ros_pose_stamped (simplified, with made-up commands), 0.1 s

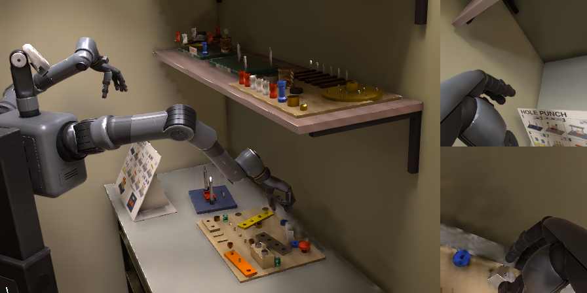R 522 -650 936, 0 0 -100, 53 -85 0, 26, tips 17 25 123, 25 68 125, 6 68 125, -13 40 67. L 555 88 1316, 0 0 -100, -100 0 0, 96, tips 17 13 122, 29 -106 123, 6 -107 125, -18 -107 121. Base. Camera -1045 -1360 1779, 81 49 -33, 49 -87 -7
right_pose: {position: {x: 0.5221, y: -0.6503, z: 0.9363}, orientation: {x: -0.961, y: -0.277, z: 0.000, w: 0.003}}
right_gripper: {position: 0.0265}
right_thumb: {thumb_x: 0.0170, thumb_y: 0.0253, thumb_z: 0.1233}
right_index: {index_x: 0.0254, index_y: 0.0681, index_z: 0.1251}
right_middle: {middle_x: 0.0056, middle_y: 0.0683, middle_z: 0.1251}
right_ring: {ring_x: -0.0131, ring_y: 0.0402, ring_z: 0.0672}
left_pose: {position: {x: 0.5552, y: 0.0876, z: 1.3157}, orientation: {x: 0.707, y: -0.707, z: 0.000, w: 0.001}}
left_gripper: {position: 0.0960}
left_thumb: {thumb_x: 0.0169, thumb_y: 0.0127, thumb_z: 0.1219}
left_index: {index_x: 0.0291, index_y: -0.1060, index_z: 0.1235}
left_middle: {middle_x: 0.0056, middle_y: -0.1069, middle_z: 0.1246}
left_ring: {ring_x: -0.0180, ring_y: -0.1070, ring_z: 0.1210}
base: {forward: 0.0000, left: 0.0000, turn_left: 0.000}

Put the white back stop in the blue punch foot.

right_pose: {position: {x: 0.5081, y: -0.6840, z: 0.9190}, orientation: {x: -0.963, y: -0.268, z: -0.003, w: -0.001}}
right_gripper: {position: 0.0267}
right_thumb: {thumb_x: 0.0171, thumb_y: 0.0250, thumb_z: 0.1234}
right_index: {index_x: 0.0255, index_y: 0.0683, index_z: 0.1251}
right_middle: {middle_x: 0.0056, middle_y: 0.0684, middle_z: 0.1251}
right_ring: {ring_x: -0.0131, ring_y: 0.0402, ring_z: 0.0674}
left_pose: {position: {x: 0.5555, y: 0.0876, z: 1.3157}, orientation: {x: 0.707, y: -0.707, z: 0.000, w: 0.001}}
base: {forward: 0.0002, left: 0.0000, turn_left: 0.000}
